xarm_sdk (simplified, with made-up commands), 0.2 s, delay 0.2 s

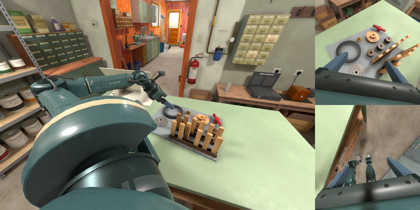R 379 -171 1079, 0 0 -100, 0 -100 0, 110. L 362 520 1042, 69 -14 -71, -21 -98 -1, 110. Base. Head 63 35. Camera 69 78 1388, 37 72 -58, 89 -46 0
right.set_servo_cartesian([379.2, -171.2, 1079.0, -180.0, 0.0, 0.0])
right.set_gripper_position(850)
left.set_servo_cartesian([362.3, 519.7, 1041.8, -178.9, -44.5, -12.9])
left.set_gripper_position(850)
base.move(0.0, 0.0, 0.0)
head.move(62.7, 35.4)

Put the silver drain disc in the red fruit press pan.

right.set_servo_cartesian([379.3, -171.2, 1078.8, -180.0, 0.0, 0.0])
left.set_servo_cartesian([338.9, 547.9, 1041.6, -179.7, -43.9, -4.1])
base.move(-0.2, 0.1, 0.0)
